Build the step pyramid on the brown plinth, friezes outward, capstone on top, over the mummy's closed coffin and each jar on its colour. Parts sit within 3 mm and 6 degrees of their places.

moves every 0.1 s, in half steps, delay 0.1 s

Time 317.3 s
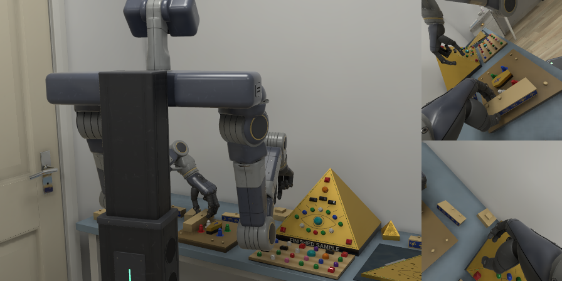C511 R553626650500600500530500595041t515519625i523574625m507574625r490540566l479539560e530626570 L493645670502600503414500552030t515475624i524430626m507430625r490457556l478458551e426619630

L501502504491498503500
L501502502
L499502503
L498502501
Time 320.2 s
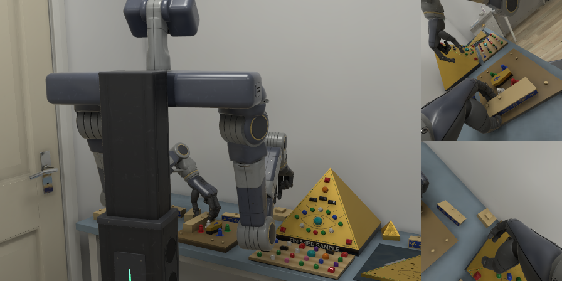C511 R553626650500600500530500595041t515519625i523574625m507574625r490540566l479539560e530626570 L493647670501600499414501551041t515481625i524425626m507425625r490458557l478459551e426618631

Lr500501503l501502504
Lr500500502l500501504
Lr500500502l501500504
Lr500500502
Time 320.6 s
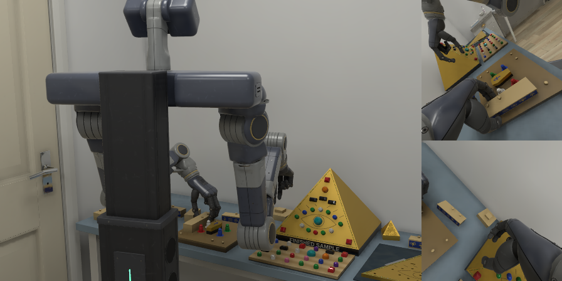C511 R553626650500600500530500595041t515519625i523574625m507574625r490540566l479539560e530626570 L493647670501600499414501551042t515482625i524425626m507425625r490459561l478461557e426618631

Lr500500502
Lr500500502l500500501
Lr500500502
L499494498i500499500m500499500r500500502
L499484498
L497468499r500501501
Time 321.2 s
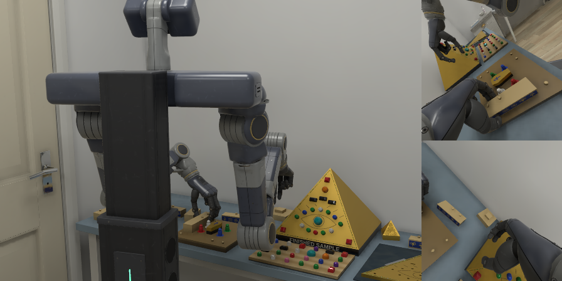C511 R553626650500600500530500595041t515519625i523574625m507574625r490540566l479539560e530626570 L493647670501600499414501551043t515482625i524424626m507425625r490459565l479461560e426618631

L496454499500498500500
L489456504500490500500
L477474508500478500500
L460490512502462499500
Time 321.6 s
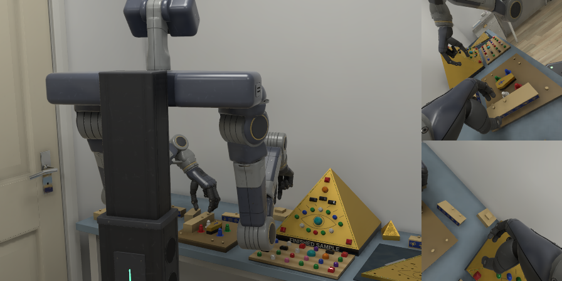C511 R553626650500600500530500595041t515519625i523574625m507574625r490540566l479539560e530626570 L492638671501600499412501548043t515482625i524424626m507424625r490460566l479461560e427617633

L441496518506446498500
L428498525508434499500
L422500527506426500500
L421500527506424500500
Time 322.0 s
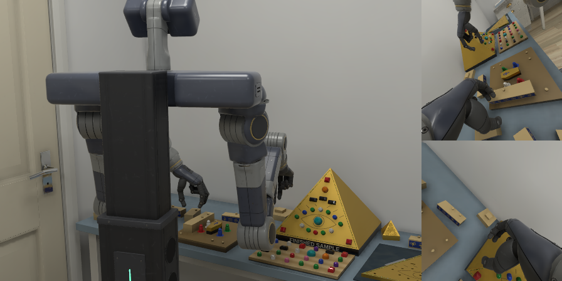C511 R553626650500600500530500595041t515519625i523574625m507574625r490540566l479539560e530626570 L480637675501600503401501511043t515482625i524424626m507424625r490460566l479461560e422622622

L419500530507422502500
L419500530508422504500
L421500529506424506500
L421498529506424506500
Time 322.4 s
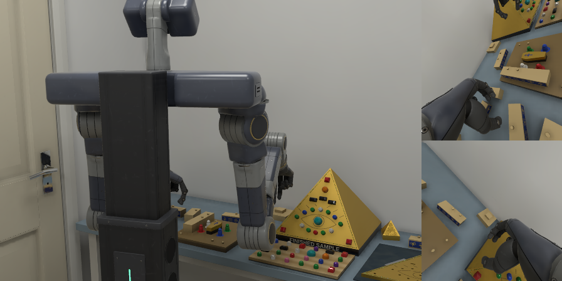C511 R553626650500600500530500595041t515519625i523574625m507574625r490540566l479539560e530626570 L463637682498600507411501454043t515482625i524424626m507424625r490460566l479461560e420626607

L422498531506422506500
L422500531504422507500
L422500531503422508500
L422500531503422508500
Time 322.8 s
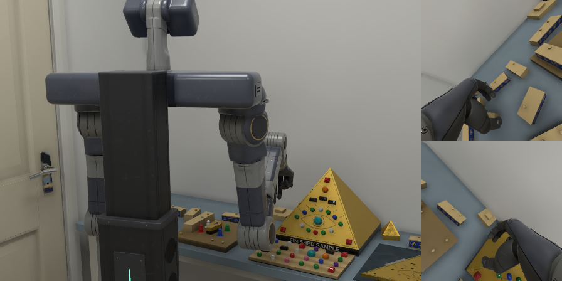C511 R553626650500600500530500595041t515519625i523574625m507574625r490540566l479539560e530626570 L445637689489599507453501412043t515482625i524424626m507424625r490460566l479461560e420627600

L422500533503424508500
L422500533501424508500
L421500534499422509500
L421498534496422508500
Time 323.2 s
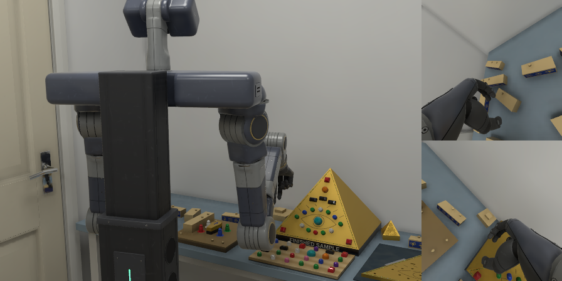C511 R553626650500600500530500595041t515519625i523574625m507574625r490540566l479539560e530626571 L427637695482598499510501400043t515482625i524424626m507424625r490460566l479461560e421626605

L422498533496422506500
L426504530498428505500
L433514527498436505500
L446524521498448505500
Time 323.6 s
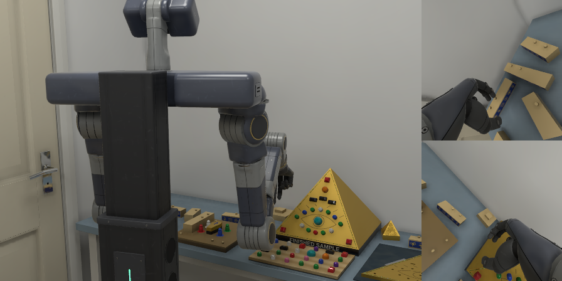C511 R553626650500600500530500595041t515519625i523574625m507574625r490540566l479539560e530626570 L410638702482597485563500422043t515482625i524424626m507424625r490460566l479461560e422623620

L464528512497466503500
L480524505499482503500
L492514501
L497506499500498500500
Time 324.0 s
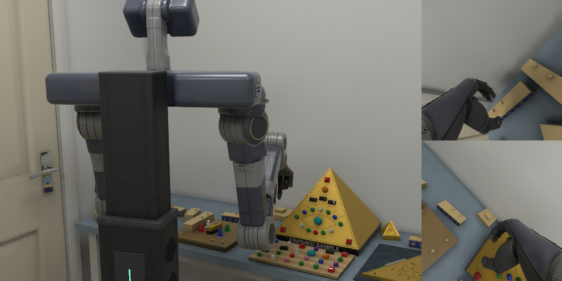C511 R553626650500600500530500595041t515519625i523574625m507574625r490540566l479539560e530626570 L401643706485597479582500443043t515482625i524424626m507424625r490460566l479461560e422620628

hold
hold
L503510497
L502520495
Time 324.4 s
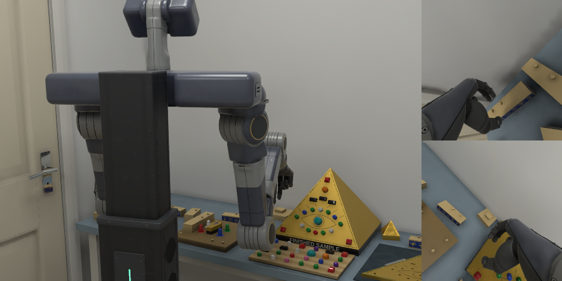C511 R553626650500600500530500595041t515519625i523574625m507574625r490540566l479539560e530626570 L401644706485596478583500444043t515482625i524424626m507424625r490460566l479461560e422620628

L502528495
L501528496
L499520498502500499500
L499510498
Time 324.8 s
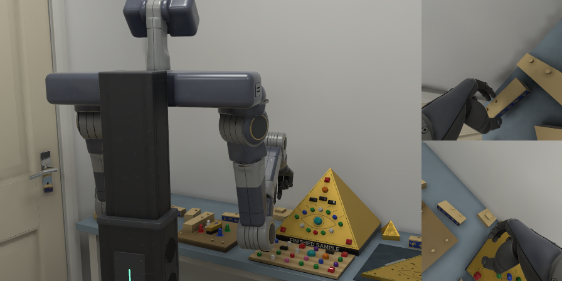C511 R553626650500600500530500595041t515519625i523574625m507574625r490540566l479539560e530626570 L401650705485596478583500444043t515482625i524424626m507424625r490460566l479461560e422621626

hold
hold
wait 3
Lt500494500i500506500m500505500
hold
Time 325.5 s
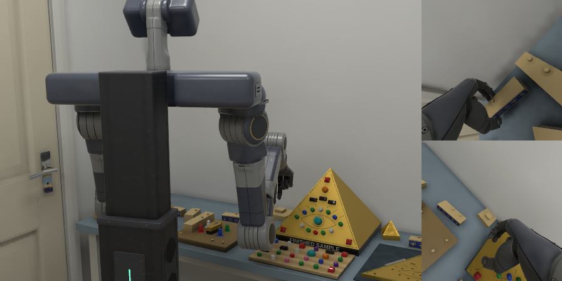C511 R553626650500600500530500595041t515519625i523574625m507574625r490540566l479539560e530626570 L401651705485597479583500444043t515482625i524424626m507424625r490460566l479461560e422621625

Lt500494500i500506500m500505500
Lt500495500i500506500m500506500
Lt500499500i500502500m500501500
Lt501487497i499507498m499505498r500500499l500500499
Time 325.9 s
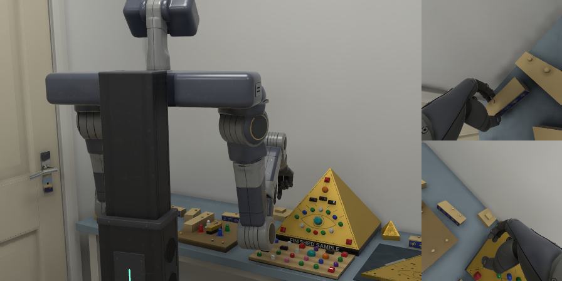C511 R553626650500600500530500595041t515519625i523574625m507574625r490540566l479539560e530626570 L401651705485597479583500444032t514477625i524430626m507430626r490460566l479461560e422621625

Lt503475493i498511497m499510496r500500497l500500497
Lt503471490i498514496m499512495l501500497
L499492498r500500497
L499480498t503472490i499516495m500514495r500500497l501499498
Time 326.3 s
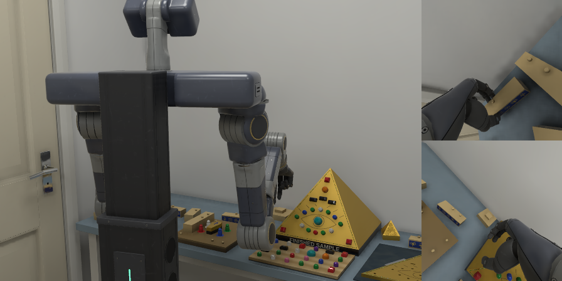C511 R553626650500600500530500595041t515519625i523574625m507574625r490540566l479539560e530626570 L401651705485597479583500444029t515475624i523431626m506430625r490460563l479461557e422621625

L501456497t503471490r500500497l500500498
L501428497500502500500r500500497l500500498e493488523
L513420495500512500500t503472491i498515496r500500497l500500498
L530438490500526500500
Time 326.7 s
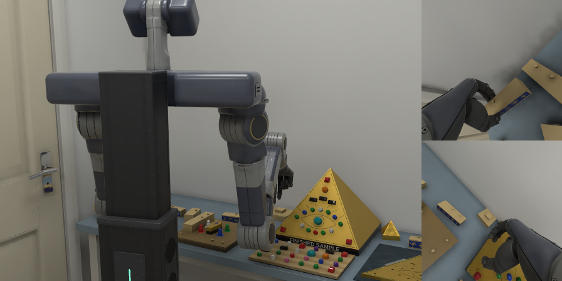C511 R553626650500600500530500595041t515519625i523574625m507574625r490540566l479539560e530626570 L401640705485597479582501443029t514475624i525431625m507431625r490460560l479460554e421620627

L552464484500544500500t503474492i497513497m499512496r500499498l500499498
L575486479500564500500t503475492l500499498
L588496474500578500500t503476493m499511497
L593498470500586500500t503477493i499513496r499499499l500499499
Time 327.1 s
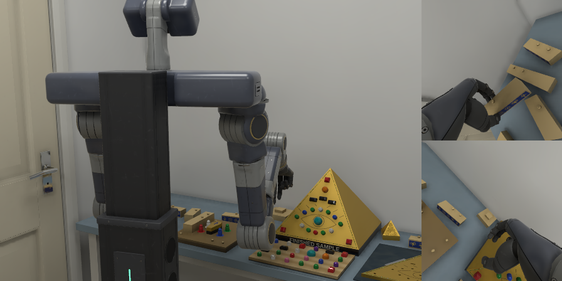C511 R553626650500600500530500595041t515519625i523574625m507574625r490540566l479539560e530626570 L415634702478597487553500415030t514475624i523431626m507430625r491459557l478459552e421622623

L595498468500588500500
L593500468500588500500t503478494i499512497r500499499
L589500470499588498500r500498499
L587500470499588498500
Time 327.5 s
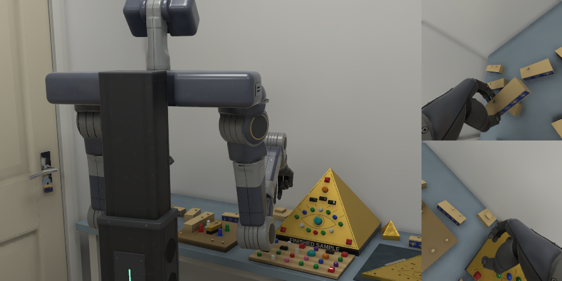C511 R553626650500600500530500595041t515519625i523574625m507574625r490540566l479539560e530626570 L435634696474596503489500401030t515475624i524431626m507431625r490458556l478458551e421625609

L584500469499588498500
L582500468499590498500
L580498468500590500500
L578500469500588500500t502478494m499509497
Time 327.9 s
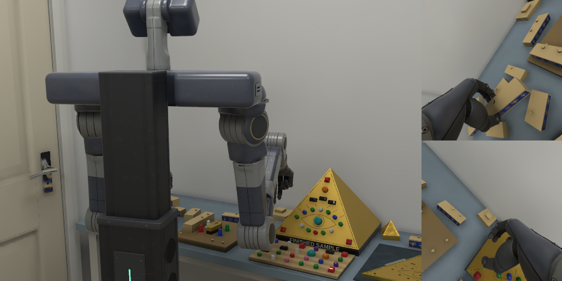C511 R553626650500600500530500595041t515519625i523574625m507574625r490540566l479539559e530626570 L454633690482597519429500430030t515476625i524431626m507431625r490457556l478458551e420626604

L576500470499588498500t502479494i498511497
L574500470497588499500
L572500471497590499500t502478494
L570500470497590499500t502477493i499513497m500510496
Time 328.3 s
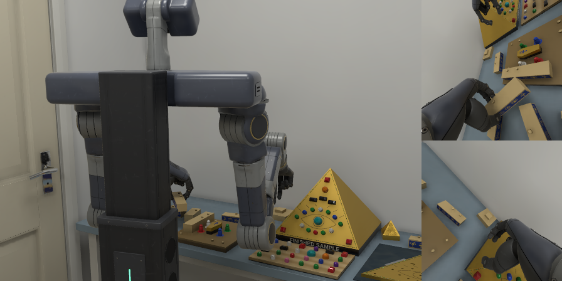C511 R553626650500600500530500595041t515519625i523574625m507574625r490540566l479539560e530626570 L472633684497597526401500489030t515476624i524431626m506431625r490457556l478458551e420625611

L568500470500588500500t502476493m500511496
L568498470500588500500
L566498471498588501500
L566498469498588501500
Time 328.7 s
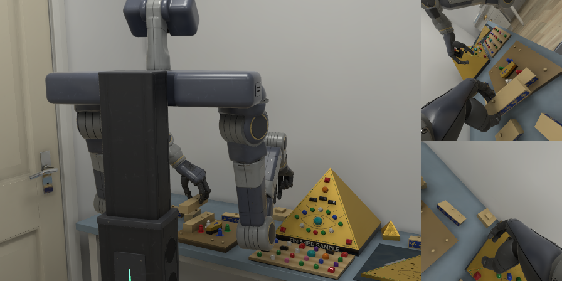C511 R553626650500600500530500595041t515519625i523574625m507574625r490540566l479539560e530626570 L488634677514597522416500554030t515476624i524431626m507431625r490457556l478458551e422620627

L564498470499588498500
L562498470499588498500t502477494i498512497m499510497
L562498470500588500500
L562498470500588500500
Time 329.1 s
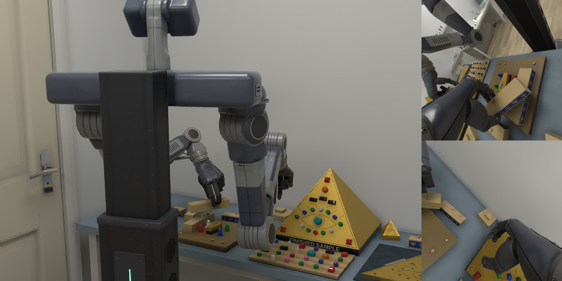C511 R553626650500600500530500595041t515519625i523574625m507574625r490540566l479539560e530626570 L503634670524597508468500595030t515476625i524431626m507431625r490457556l478458551e431610643

L559498469500586500500
L555500470500584500500t502479494
L546500474500572500500i499511497m500509497
L533500480499554498500
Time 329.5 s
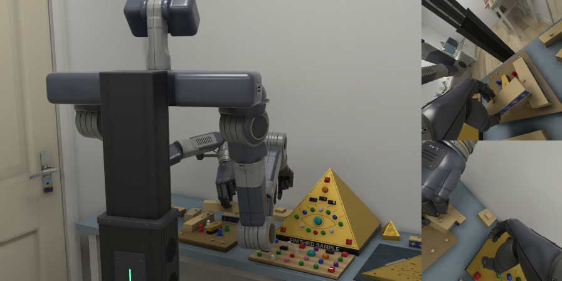C511 R553626650500600500530500595041t515519625i523574625m507574625r490540566l479539560e530626570 L516634663523597491532501595030t515476625i524431626m506431625r490457556l478458551e451593652

L519510487499534498500
L506528494502516499500
L499540498
L497542499
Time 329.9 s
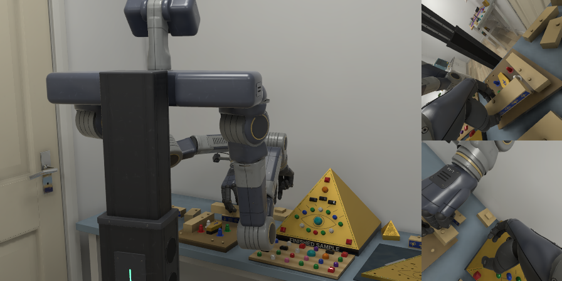C511 R553626650500600500530500595041t515519625i523574625m507574625r490540566l479539560e530626570 L520638661521597487552500585030t515476625i524431626m507431625r490457556l478458551e462585650

R497498499 L497532499
L497518499500500500500
L497508499
hold
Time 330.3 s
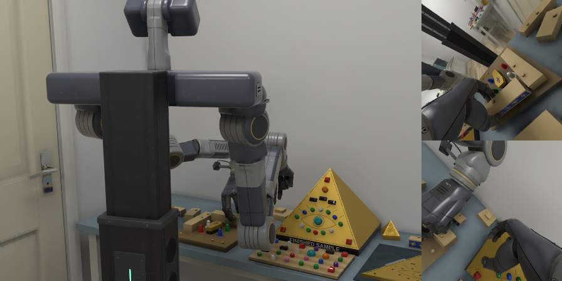C511 R553626650500600500530500595041t515519625i523574625m507574625r490540566l479539560e530626570 L520644661521597486552501585030t515476625i524431626m507431625r490457556l478458551e464585649

L497498497
hold
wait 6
L496498499
hold
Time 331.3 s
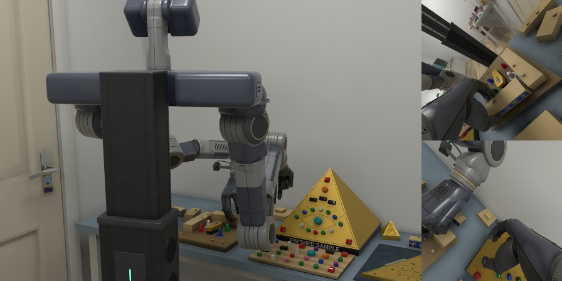C511 R553626650500600500530500595041t515519625i523574625m507574625r490540566l479539560e530626570 L520644661521597486552501585030t515476625i524431626m507431625r490457556l478458551e464585649

hold
L497498497
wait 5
L495498498
L492500494500498500500
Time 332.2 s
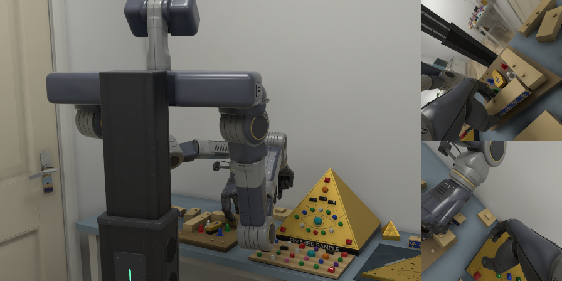C511 R553626650500600500530500595041t515519625i523574625m507574625r490540566l479539560e530626570 L520644661521597486552501585030t515476625i524431626m507431625r490457556l478458551e464586649

L490500495e486506507
L490500497500498500500
L495504498
L497510497
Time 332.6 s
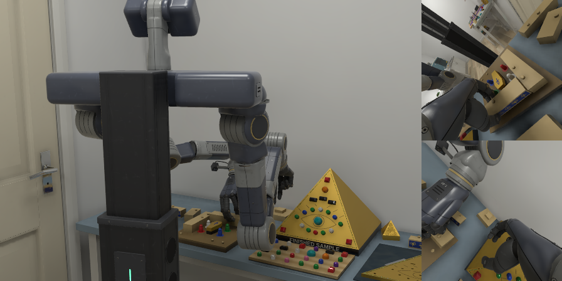C511 R553626650500600500530500595041t515519625i523574625m507574625r490540566l479539560e530626570 L519645660521597487551501586030t515476625i524431626m507431625r490457556l478458551e461587650

L497510499
L497508499
hold
hold
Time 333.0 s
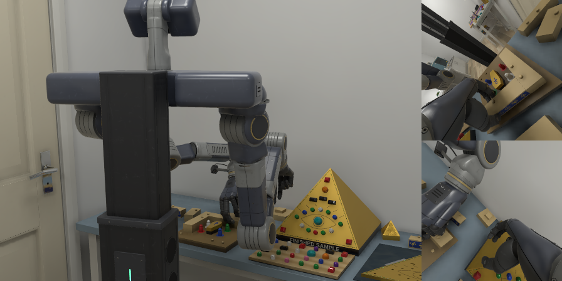C511 R553626650500600500530500595041t515519625i523574625m507574625r490540566l479539560e530626570 L518647660521597487551501586030t515476625i524431626m507431625r490457556l478458551e462587650

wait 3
Rt500498500i500502501m499502500 Lt501489498i499506499m499505499
Ri500502501 Lt500501500i500501500m500501500
Ri500501500m500502500 Lt500501500i500498500m500499500
Lt500502500i500497500m500497500
Lt500503500i500496500m500496500
Lt500505500i500495500m500495500r500501502l500501501
Lt501504500i500497500m500497500r500503503l500500503
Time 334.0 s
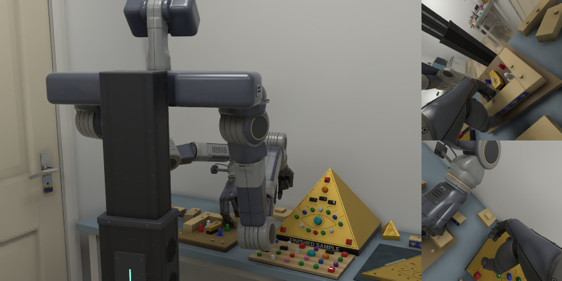C511 R553626650500600500530500595044t515517625i524576625m507576626r490540566l479539560e530626570 L518647660521597487551501586036t514479625i524428626m507427626r490457556l478458551e462587649

Lt501501500r500502506l500501503
Lr500501504l501503504
Ll501502504
R499494496 L497496499r500500502l501501503
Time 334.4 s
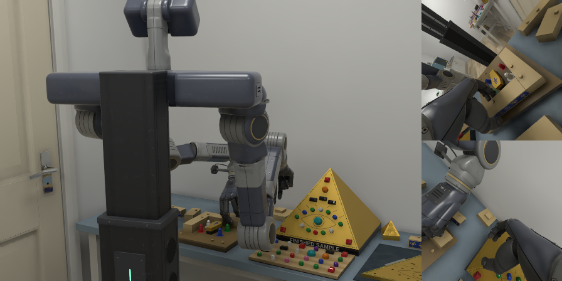C511 R553626650500600500530500595044t515517625i524576625m507576626r490540566l479539560e530626570 L518647660521597487551501586042t515482625i524425626m507424626r490460561l478460555e462587649

R499486492 L497490499r500500502
R506482479 L497470499r500500502l500500502
R515486459500502500500 L497444499500498500500r500500502
R526492434500504500500 L492424501500492500500r500500502e477492520
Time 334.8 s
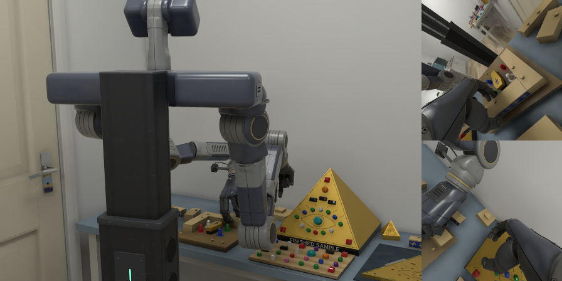C511 R554623648500600500530500595044t515517625i524576625m507576626r490540566l479539560e530626571 L519644660521597487551501586042t515482625i524425626m507424626r490460564l479461558e461587650

R539496415500506500500 L486414507501484502500r500500502e464476538
R550498407499506498500 L474424515501470504500e444476547
R561500405499506498500 L462444524502454506500e424486545
R569500413498508501500 L451468529500442506500e408494540
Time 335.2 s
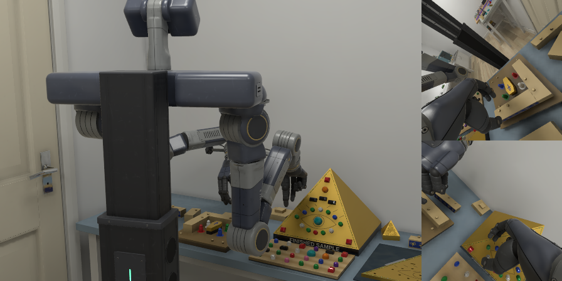C511 R563622631500600501534499594044t515517625i524576625m507576626r490540566l479539560e523627565 L516627663521597491539500592042t515482625i524425626m507424626r490460566l479461559e453584657

R577498423498508501500 L447488535501434508500e401508525
R583498434500506500500 L443498538499428509500e406526509
R591500444499506498500 L443498538499426509500
R598500454499508498500 L443498538497426510500
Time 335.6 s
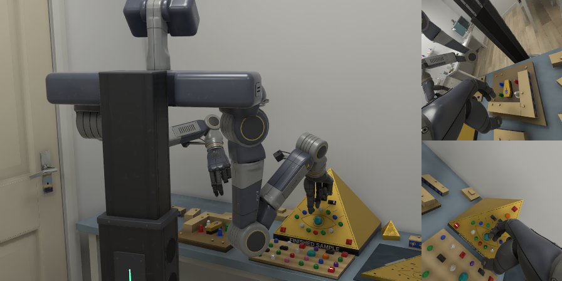C511 R579622614500600501539499592044t515517625i524576625m507576626r490540566l479539560e525627566 L505623671517598501491500600042t515482625i524425626m507424626r490460566l479461559e432586663

R604498464500508500500e577486508 L444500540496428508500
R610500477500506500500 L444500540496428508500
R618504487499506498500 L444498540494426508500
R624518498499508498500 L444498540492428507500e443522475
